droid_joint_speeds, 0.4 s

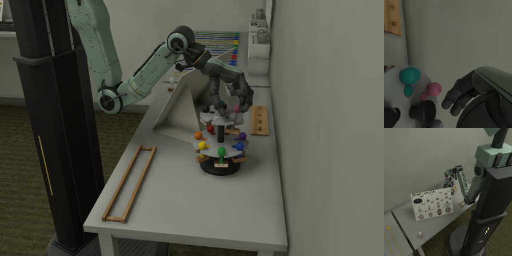R joints -9 5 133 7 -89 -55, 570 85 229, 47 -33 -82, 58 82 0, 54, tips 20 20 149, 31 93 150, 9 92 150, -13 49 80. Torso joints 688. Base. Camera 1007 -879 728, -46 75 -47, 86 52 0

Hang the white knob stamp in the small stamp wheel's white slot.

[-0.27, 0.13, 0.23, 0.08, -0.45, 0.37, 0.53, 0.000, 0.000, 0.000, 0.000, 0.000, 0.000, 0.000, 0.000, 0.000, 0.000, 0.000, 0.000, 0.000, 0.000, 0.000, 0.000]
